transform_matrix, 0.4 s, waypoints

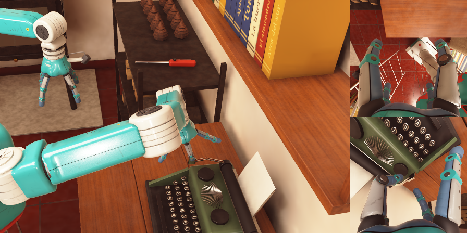R 542 -434 180, 20 -24 -95, 74 68 -1, 33, tips 0 -24 123, 93 0 111, 0 23 123, -93 0 111. L 417 -37 316, 0 0 -100, 0 -100 0, 126, tips 0 73 123, 73 0 123, 0 -73 123, -73 0 123. Camera -327 -878 1074, 68 40 -61, 53 -85 4
right matrix: -0.645 0.737 0.203 0.542 0.696 0.676 -0.241 -0.434 -0.315 -0.014 -0.949 0.180; gripper: 0.033; thumb: 0.000 -0.024 0.123; index: 0.093 0.000 0.111; middle: 0.000 0.023 0.123; ring: -0.093 0.000 0.111
left matrix: 1.000 0.001 -0.002 0.417 0.001 -1.000 -0.001 -0.037 -0.002 0.001 -1.000 0.316; gripper: 0.126; thumb: 0.000 0.073 0.123; index: 0.073 0.000 0.123; middle: 0.000 -0.073 0.123; ring: -0.073 0.000 0.123

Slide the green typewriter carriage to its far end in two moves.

right matrix: -0.639 0.743 0.200 0.551 0.702 0.669 -0.243 -0.435 -0.314 -0.015 -0.949 0.151; gripper: 0.016; thumb: 0.000 -0.019 0.122; index: 0.096 0.000 0.109; middle: 0.000 0.016 0.121; ring: -0.096 0.000 0.109
left matrix: 1.000 0.001 -0.001 0.418 0.001 -1.000 -0.001 -0.037 -0.001 0.001 -1.000 0.316
